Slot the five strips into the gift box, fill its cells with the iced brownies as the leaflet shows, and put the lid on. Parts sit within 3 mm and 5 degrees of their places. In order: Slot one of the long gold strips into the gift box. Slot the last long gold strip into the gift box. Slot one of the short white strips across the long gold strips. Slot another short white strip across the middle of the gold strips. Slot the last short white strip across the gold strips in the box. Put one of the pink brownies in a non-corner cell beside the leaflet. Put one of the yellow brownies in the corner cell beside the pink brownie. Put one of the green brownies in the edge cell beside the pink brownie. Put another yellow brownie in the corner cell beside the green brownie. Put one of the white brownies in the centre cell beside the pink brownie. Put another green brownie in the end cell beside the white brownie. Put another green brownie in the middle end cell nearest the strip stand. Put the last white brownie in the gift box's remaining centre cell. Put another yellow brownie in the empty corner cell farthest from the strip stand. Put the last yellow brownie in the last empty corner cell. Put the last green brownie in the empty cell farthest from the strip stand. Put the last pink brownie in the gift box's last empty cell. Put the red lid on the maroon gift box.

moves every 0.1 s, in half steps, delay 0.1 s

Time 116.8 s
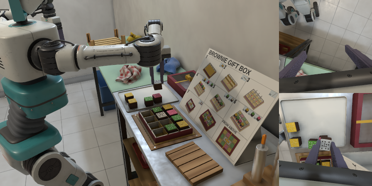C528 R512632515501600501599499510033e501567440 L377600590500600500428500570128e307558603

R506506404499488502500
R504506403498488501500
R505504401498490501500
R507502402498490499500
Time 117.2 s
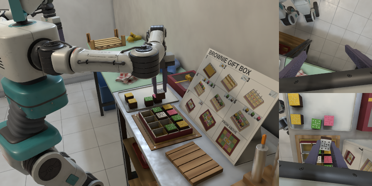C528 R513633493500600500598500519033e496568420 L377600590500600500428500570128e307558603

R504502403500488500500
R504504405499488502500
R507510408498490501500
R506516416498492501500
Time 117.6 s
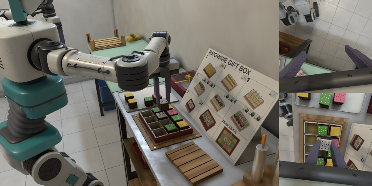C528 R515634472500600501596500528033e486567402 L377600590500600500428500570128e307558603

R503518436
R501514456500498500500
R501508477
hold
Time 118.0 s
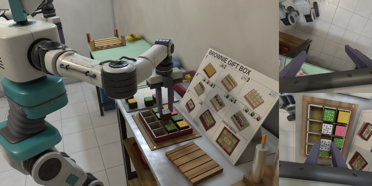C528 R515637461500600501595500530033e480567394 L377600590500600500428500570128e307558603

hold
hold
R501520502
R501538502500498500500
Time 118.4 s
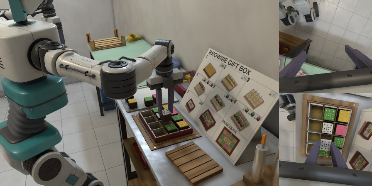C528 R515638461500600500595500530033e480567395 L377600590500600500428500570128e307558603

R502540501
R500534500
R500528500
R500520500500500500506
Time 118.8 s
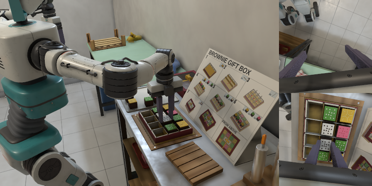C528 R515647461500600500595500531033e481567396 L377600590500600500428500570128e307558603

R500510500
R500504500
hold
hold
